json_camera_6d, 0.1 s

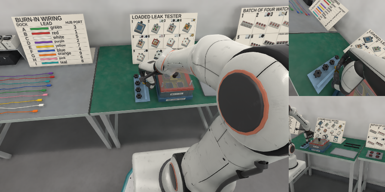R 12 -68 803, -1 58 82, -47 -72 51, 3, tips 24 48 155, 25 83 157, 9 63 90, -14 59 81, -31 59 73. Base. Head -6 54. Camera 673, 0 -59 -81
{"arm": {"position": [0.012, -0.068, 0.803], "rotation": [-0.883, 0.379, -0.278, -0.470, -0.724, 0.505], "gripper": 0.003, "thumb": [0.024, 0.048, 0.155], "index": [0.025, 0.083, 0.157], "middle": [0.009, 0.063, 0.090], "ring": [-0.014, 0.059, 0.081], "little": [-0.031, 0.059, 0.073]}, "base": [0.000, 0.000, 0.000], "head": [-0.104, 0.941]}

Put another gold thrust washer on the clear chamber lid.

{"arm": {"position": [0.043, -0.093, 0.765], "rotation": [-0.883, 0.378, -0.280, -0.470, -0.720, 0.511], "gripper": 0.000, "thumb": [0.025, 0.056, 0.152], "index": [0.027, 0.076, 0.154], "middle": [0.009, 0.064, 0.089], "ring": [-0.014, 0.060, 0.080], "little": [-0.030, 0.059, 0.073]}, "base": [0.000, 0.000, 0.000], "head": [-0.106, 0.941]}
